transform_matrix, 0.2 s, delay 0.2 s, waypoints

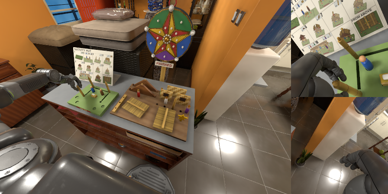R 381 -395 462, 0 0 -100, 98 -17 0, 96, tips 15 -12 123, 21 106 124, 4 106 125, -13 107 122, -28 104 102. L 418 700 119, 4 2 -100, -93 -38 -4, 18, tips 14 -30 124, 24 -63 126, 6 -64 125, -10 -43 56, -22 -41 51. Base. Head 20 46. Camera 72 29 608, 64 24 -73, 34 -94 0
right matrix: 0.174 0.985 0.004 0.381 0.985 -0.174 -0.002 -0.395 -0.001 0.004 -1.000 0.462; gripper: 0.096; thumb: 0.015 -0.012 0.123; index: 0.021 0.106 0.124; middle: 0.004 0.106 0.125; ring: -0.013 0.107 0.122; little: -0.028 0.104 0.102
left matrix: 0.376 -0.926 0.037 0.418 -0.927 -0.376 0.017 0.700 -0.002 -0.040 -0.999 0.119; gripper: 0.018; thumb: 0.014 -0.030 0.124; index: 0.024 -0.063 0.126; middle: 0.006 -0.064 0.125; ring: -0.010 -0.043 0.056; little: -0.022 -0.041 0.051
base: 0.000 0.000 0.000
head: 0.349 0.804

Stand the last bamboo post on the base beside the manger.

right matrix: 0.174 0.985 0.003 0.381 0.985 -0.174 0.000 -0.396 0.000 0.003 -1.000 0.462
left matrix: 0.375 -0.926 0.031 0.418 -0.927 -0.375 0.010 0.700 0.002 -0.032 -0.999 0.119; gripper: 0.032; thumb: 0.015 -0.023 0.124; index: 0.024 -0.071 0.126; middle: 0.006 -0.071 0.125; ring: -0.010 -0.041 0.061; little: -0.021 -0.039 0.056
head: 0.348 0.803
